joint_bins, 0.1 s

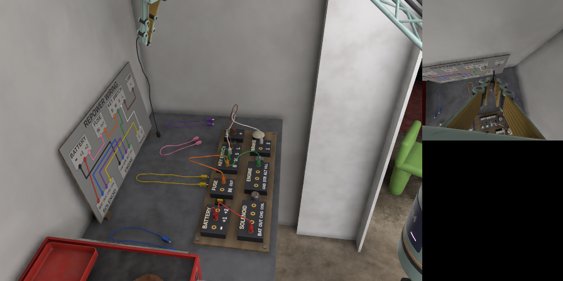R joints 27 49 59 4 52 -12, 1016 -480 525, 33 -10 -94, -30 -95 0, 13. Torso joints 332. Base. Camera 528 738 1027, 17 -77 -61, -98 -18 -6

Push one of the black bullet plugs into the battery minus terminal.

128 128 128 128 128 128 0 128 128 128 128
